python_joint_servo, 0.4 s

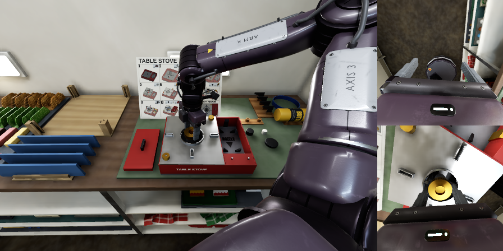R joints -34 135 27 111 -62 28 57, 455 -305 111, 0 1 -100, -99 10 1, 57. L joints 8 130 -13 117 -68 34 -19, 354 448 163, 0 0 -100, 71 -71 0, 110. Torso joints 623. Base. Head -36 43. Camera 121 -48 539, 59 -43 -68, -59 -81 0
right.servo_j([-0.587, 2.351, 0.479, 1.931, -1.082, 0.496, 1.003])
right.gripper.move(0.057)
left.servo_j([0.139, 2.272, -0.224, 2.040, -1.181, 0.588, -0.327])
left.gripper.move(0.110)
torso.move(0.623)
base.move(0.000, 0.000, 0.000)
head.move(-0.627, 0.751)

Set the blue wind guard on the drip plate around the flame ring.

right.servo_j([-0.583, 2.351, 0.479, 1.931, -1.085, 0.500, 1.002])
right.gripper.move(0.070)
